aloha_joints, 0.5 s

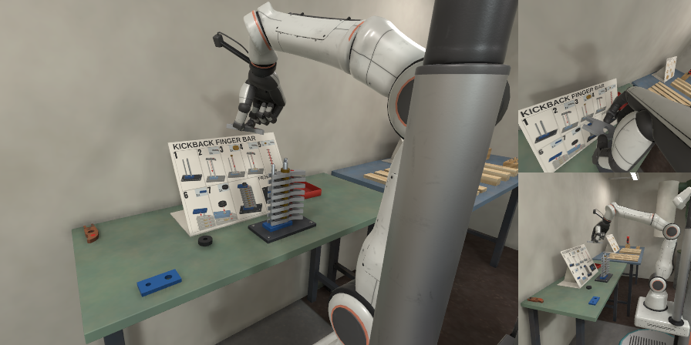R joints 1 -14 91 -42 83 38, 557 -39 317, 22 24 -94, 57 -82 -8, 14, tips 24 41 155, 26 90 157, 9 64 89, -14 61 80, -31 59 72. Torso joints 275. Base. Camera -156 380 451, 79 -53 -30, -55 -84 2
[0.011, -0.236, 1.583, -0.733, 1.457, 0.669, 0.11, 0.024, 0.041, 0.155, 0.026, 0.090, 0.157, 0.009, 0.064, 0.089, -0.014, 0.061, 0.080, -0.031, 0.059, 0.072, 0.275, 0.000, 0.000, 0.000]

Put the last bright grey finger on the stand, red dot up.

[0.387, -0.223, 1.568, -0.160, 1.368, -0.179, 0.00, 0.026, 0.059, 0.147, 0.029, 0.071, 0.147, 0.009, 0.064, 0.089, -0.014, 0.061, 0.079, -0.031, 0.059, 0.072, 0.275, 0.000, 0.000, 0.000]
